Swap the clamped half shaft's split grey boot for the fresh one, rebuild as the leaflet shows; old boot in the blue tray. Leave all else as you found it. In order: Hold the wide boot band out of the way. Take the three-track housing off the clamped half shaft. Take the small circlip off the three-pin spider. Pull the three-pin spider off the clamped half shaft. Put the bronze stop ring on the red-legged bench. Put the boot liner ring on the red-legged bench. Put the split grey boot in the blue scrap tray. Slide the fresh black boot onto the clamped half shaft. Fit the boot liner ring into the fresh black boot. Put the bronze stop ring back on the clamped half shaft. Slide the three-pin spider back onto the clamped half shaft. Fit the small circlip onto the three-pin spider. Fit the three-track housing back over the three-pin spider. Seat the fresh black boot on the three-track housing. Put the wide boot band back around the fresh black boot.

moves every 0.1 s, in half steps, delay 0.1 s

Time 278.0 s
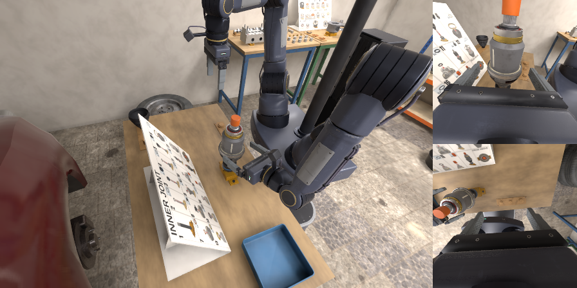C545 R501586408500600500465500593096e553527466 L520623361442518580581500558110e572537325

L472508543
L480502532500500500470e478502515
L489500519
hold
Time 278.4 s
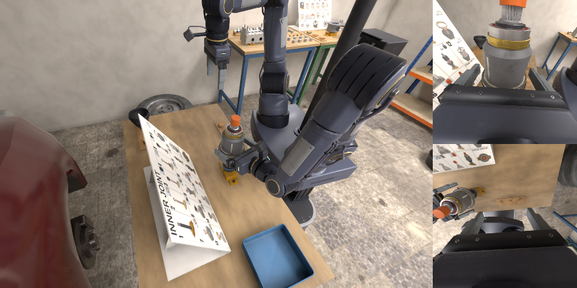C545 R501586408500600500464500593096e553527466 L514625370443517580581500558109e566539327

L501498502
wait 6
L503498501
R504498503
hold
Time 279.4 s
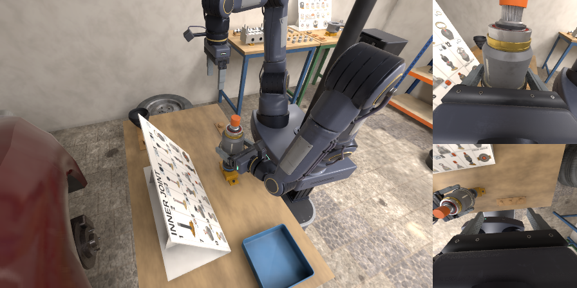C545 R501586408500600500465500593096e553527466 L514625370442518580581500558092e565539328

L503498501
hold
hold
Le488498517
Le475498532
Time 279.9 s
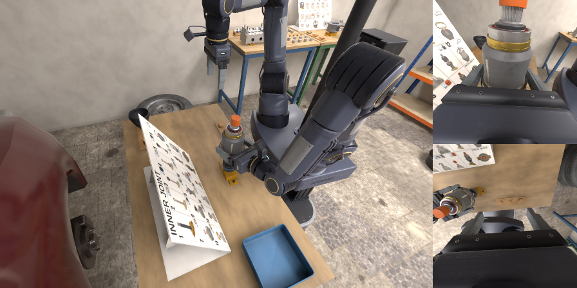C545 R501585408500600500464500593096e553527466 L514625370442518580581500559092e565539328

Le469498542
Le467500543
Le465502546
L501498502e466504545
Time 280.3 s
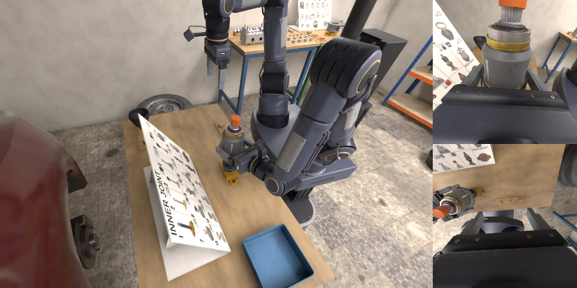C545 R501585408500600500465500593096e553527466 L514625370442518580581500559092e560538335

L501486502e492494535
L501468502e528480520
L503450501e563466510
L503436501e589458504
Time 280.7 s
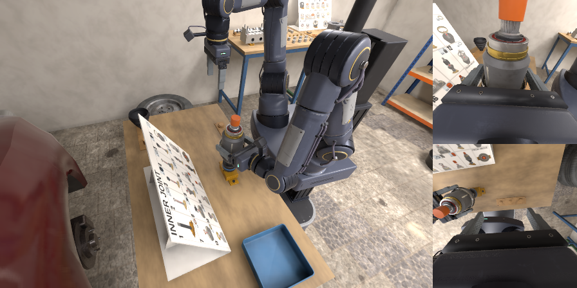C545 R501585408500600500464500593096e553527466 L514621370442518580581500558092e559537343

L503416501e625456497
L501396502e659462480
L503386501
L503382501
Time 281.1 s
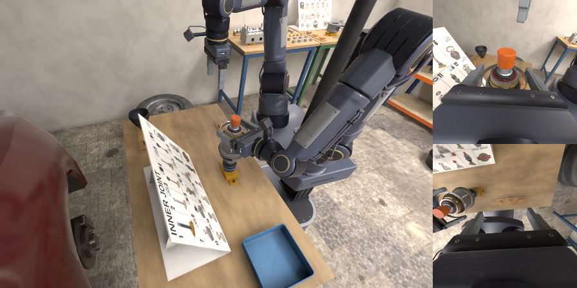C545 R501585408500600500465500593096e553527466 L514603370443518580581500558092e583528342

L508390485500498500500
L516400464500496500500
L528422435501492502500
R502498499 L538446413501490502500e591548467
